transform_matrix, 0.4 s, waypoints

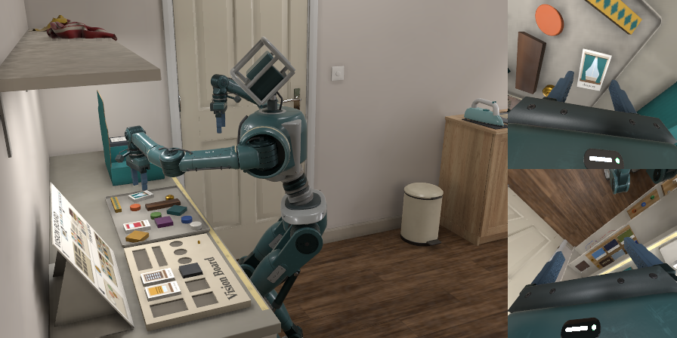R 280 -360 204, 0 0 -100, 0 100 0, 110. L 559 17 63, 0 0 -100, 70 -71 0, 66. Base. Camera -56 1843 767, 8 -94 -33, -100 -8 -2
right matrix: -1.000 -0.001 0.000 0.280 -0.001 1.000 0.000 -0.360 0.000 0.000 -1.000 0.204; gripper: 0.110
left matrix: 0.715 0.700 -0.004 0.559 0.700 -0.715 -0.004 0.017 -0.005 0.000 -1.000 0.063; gripper: 0.066
base: 0.000 0.000 0.000

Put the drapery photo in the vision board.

left matrix: 0.715 0.699 0.001 0.560 0.699 -0.715 0.004 0.017 0.003 -0.002 -1.000 0.024
